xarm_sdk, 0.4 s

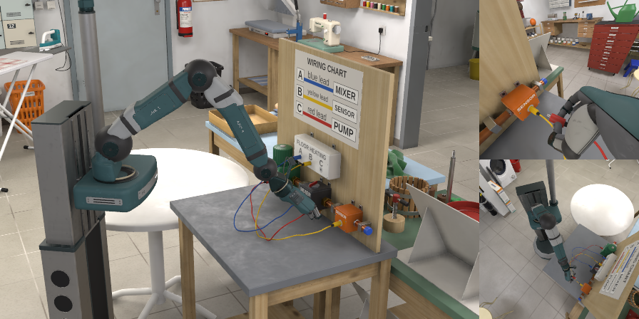R 664 145 947, 26 62 -74, 73 -63 -27, 2, tips 18 35 105, 18 59 108, 6 45 62. Base. Camera 738 -1739 1857, -15 92 -36, 99 16 -1
arm.set_servo_cartesian([664.1, 145.0, 947.4, -160.0, -38.0, 36.5])
arm.set_gripper_position(20)
arm.move_thumb(17.5, 34.5, 105.1)
arm.move_index(18.3, 58.6, 107.6)
arm.move_middle(6.4, 44.9, 62.1)
base.move(0.0, 0.0, 0.0)

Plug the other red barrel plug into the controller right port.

arm.set_servo_cartesian([609.8, 233.1, 1007.8, -143.8, -29.0, 21.1])
arm.set_gripper_position(0)
arm.move_thumb(19.8, 48.7, 98.8)
arm.move_index(21.9, 42.4, 97.5)
arm.move_middle(6.4, 45.0, 62.0)
